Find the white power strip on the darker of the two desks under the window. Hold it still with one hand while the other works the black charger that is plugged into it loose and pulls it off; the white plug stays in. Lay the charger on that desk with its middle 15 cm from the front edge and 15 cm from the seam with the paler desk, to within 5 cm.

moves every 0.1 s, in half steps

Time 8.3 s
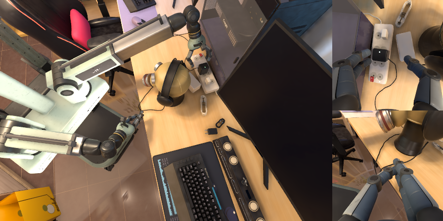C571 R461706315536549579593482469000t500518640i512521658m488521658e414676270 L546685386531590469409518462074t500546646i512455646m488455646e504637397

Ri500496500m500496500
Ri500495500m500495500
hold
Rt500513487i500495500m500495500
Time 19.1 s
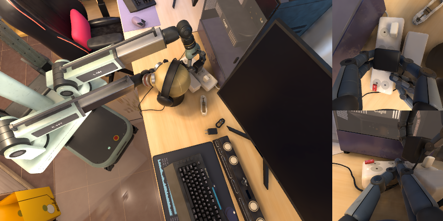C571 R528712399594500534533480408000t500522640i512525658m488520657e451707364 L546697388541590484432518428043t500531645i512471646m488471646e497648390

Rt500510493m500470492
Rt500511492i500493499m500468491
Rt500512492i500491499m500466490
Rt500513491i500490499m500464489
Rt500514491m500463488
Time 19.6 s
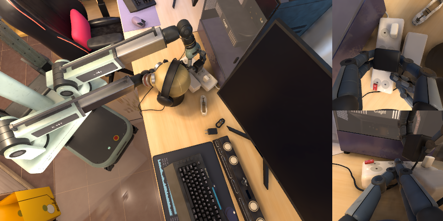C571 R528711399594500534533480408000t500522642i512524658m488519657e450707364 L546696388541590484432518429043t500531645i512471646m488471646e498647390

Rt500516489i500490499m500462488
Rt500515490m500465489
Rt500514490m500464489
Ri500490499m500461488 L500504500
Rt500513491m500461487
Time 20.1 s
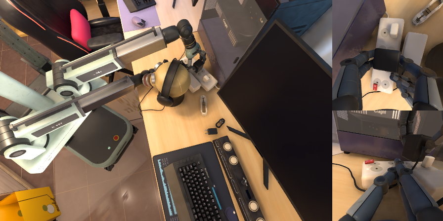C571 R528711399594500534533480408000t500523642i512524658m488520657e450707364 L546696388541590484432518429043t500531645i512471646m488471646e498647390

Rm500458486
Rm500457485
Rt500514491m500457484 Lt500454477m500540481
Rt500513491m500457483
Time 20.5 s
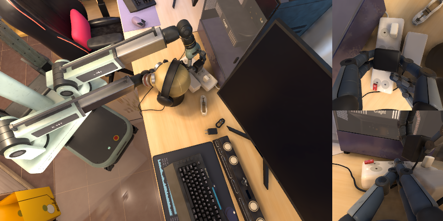C571 R528711399594500534533480408000t500522643i512523658m488518657e450707364 L546697388541590484432518429043t500531645i512471646m488471646e498648390

Rt500513491i500491499m500456482
Rt500511493m500458482
Ri500491499m500460482
Rt500510492i500491499m500461482
R495512507501498502500t500511493m500459482 L501494502
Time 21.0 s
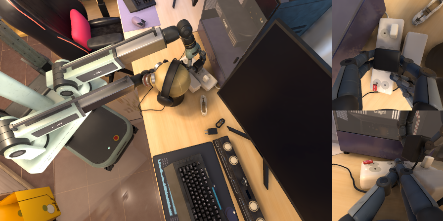C571 R528711399594500534533480408000t500522643i512524658m488515656e451707364 L546697388541590484432518429043t500532645i512471646m488471646e498648390

R495502507503498497500i500490499m500458481 L501480507498498501500
R492490509504496492500t500513492i500489499 L501472523497488503500
R489480514504492486500t500512492m500459482 L502476550495474504500
R478472523502486483500m500473490 L500484572495462504500
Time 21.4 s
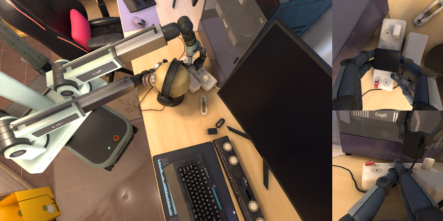C571 R527710400593496536534480408000t500522643i512523658m488505653e450708364 L546693391540590485436516425043t500532645i512471646m488471646e498644392

R465468536496476480500m500494499 L494490585495454504500
R450474549490466482500m500499500 L487494583497452503500
R437484556486460483500m500499499 L478498575497450503500
R429498555481458487500i500490499m500499499 L465502562497450503500
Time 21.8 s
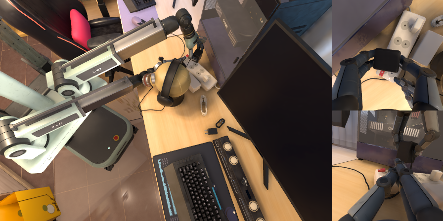C571 R520705407586488549545473415000t500523643i512524658m488508654e448707363 L544692404542591493456513411043t500532645i512471646m488471646e496643399

R424510552477458491500t500510493i500491499m500501499 L450506546497450503500
R419520543474460493500m500501499 L437510531498450501500
R413528532472462497500t500509494m500501498 L426512517498450501500
R403530517470466498500i500490499m500502498 L417512506500448500500
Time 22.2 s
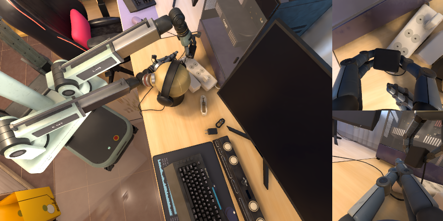C571 R508707415573492568560461431000t500524642i512526658m488508652e443707359 L536693410541591503482511402043t500532645i512471646m488471646e488644399

R388522501472468500500t500508494 L410512501500448500500
R375506483477470498500t500507495i500490498m500502499 L407510496500448500500
R369484470488472494500i500490498m500503499 L408508498500450500500
R371464458499478493500t500507495i500490497 L412506500500450500500
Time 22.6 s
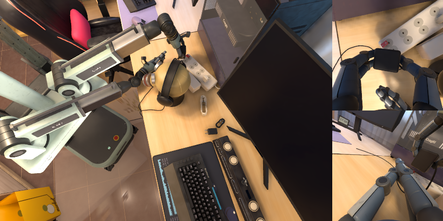C571 R492709414562500578569452445000t500524642i512526658m488508650e432703351 L523694411540591512506511401043t500532645i512471646m488471646e475646393

R376448449508482491500m500503499 L417504506500450500500
R384440440512490490500t500507495i500492497 L422502512500450500500
R391440426515496490500i500489497 L427502518500450500500
R404460413513506494500i500489498m500502500 L430504521501450502500
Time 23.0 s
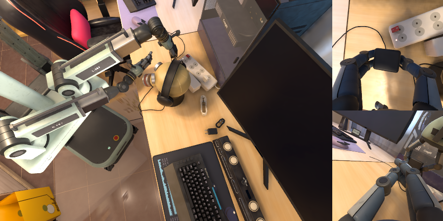C571 R470700405555494583571451449000t500527640i512524656m488510649e417698340 L509695412534591524536510407043t500532645i512471646m488471646e465647389

R420500402503516503500 L432508522501448502500
R442540403492522512500i500490499 L431516520501448502500
R462572409481524518500 L430524518500448500500
R478582425478524521500 L427534518500450500500
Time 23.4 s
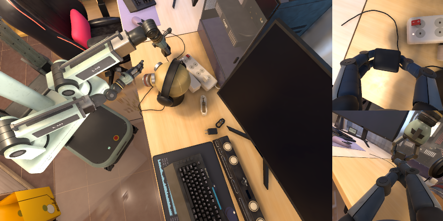C571 R460701392562495579568453444000t500526640i512523656m488510648e402698329 L499696415527591532558511419043t500532645i512471646m488471646e460648387

R489574442480520519500i500490500 L426542517500450500500
R494554461486514514500m500502501 L425550515500450500500
R497532477i500490500 L423556514500450500500
R498516488495504504500i500490499 L430560513500454500500
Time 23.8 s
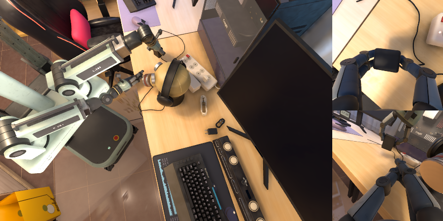C571 R458712383569509572566453442000t500526640i512525658m488510648e397700325 L487702418518591538577510437043t500532645i512471646m488471646e453654386

Ri500491499 L447560507500466500500
Ri500493499 L465556505500478503500
Ri500492498 L483546501500488503500
Ri500491498 L493534501
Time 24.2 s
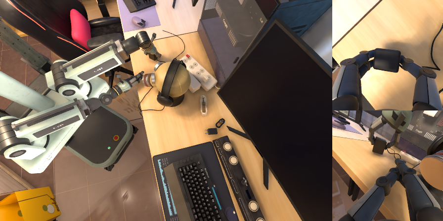C571 R458713382570511571566453442000t500526640i512525657m488510649e396699325 L478712420510591540588511453043t500532645i512471646m488471646e450661385

Rt500505496i500490497m500503500 L499520498500498500500
R500502500i500489498 L499510498
Ri500488498
Ri500491499
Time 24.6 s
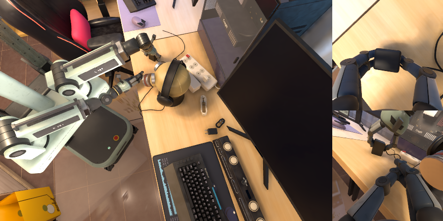C571 R458713382570511571566453442000t500526640i512523656m488510648e396699325 L478714420510591541588511454043t500532645i512472646m488472646e450663385

Ri500487498
Ri500491500m500503501
Ri500488499 Lt500472491i500523493m500523493
Ri500491500 Lt500497500i500502500m500503500
L499504498t500502500i500498500m500498500
